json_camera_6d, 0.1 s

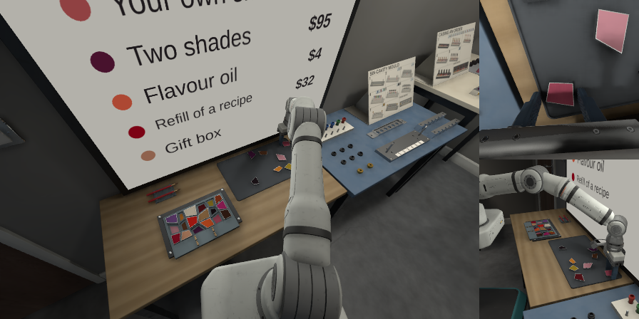R 249 -94 1094, 0 67 74, -95 24 -21, 56. Base. Camera 774, 0 -67 -74
{"arm": {"position": [0.249, -0.094, 1.094], "rotation": [0.322, 0.704, -0.633, -0.947, 0.242, -0.213], "gripper": 0.056}, "base": [0.000, 0.000, 0.000]}

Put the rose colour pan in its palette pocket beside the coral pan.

{"arm": {"position": [0.249, -0.094, 1.095], "rotation": [0.322, 0.704, -0.633, -0.947, 0.242, -0.213], "gripper": 0.016}, "base": [0.000, 0.000, 0.000]}
